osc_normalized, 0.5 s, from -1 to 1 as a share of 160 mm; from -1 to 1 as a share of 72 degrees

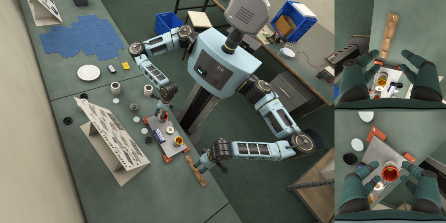R 347 -70 109, 1 0 -100, -93 -36 -1, 47, tips 19 -31 131, 19 32 131, -19 32 131, -19 -32 131. L 419 287 151, 0 0 -100, 100 1 0, 46, tips 19 31 131, 19 -31 131, -19 -32 131, -19 31 131. Base. Camera 798 191 944, -49 -25 -84, -69 70 19

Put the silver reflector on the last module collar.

[0.277, -0.676, -0.152, -0.003, 0.001, 0.000, 0.15, 0.000, 0.000, 0.000, 0.000, 0.000, 0.000, 0.000, 0.000, 0.000, 0.000, 0.000, 0.000, 0.000, -0.004, 0.001, 0.000, 0.000, 0.000, 0.17, 0.000, 0.000, 0.000, 0.000, 0.000, 0.000, 0.000, 0.000, 0.000, 0.000, 0.000, 0.000, 0.000, 0.000, 0.000]
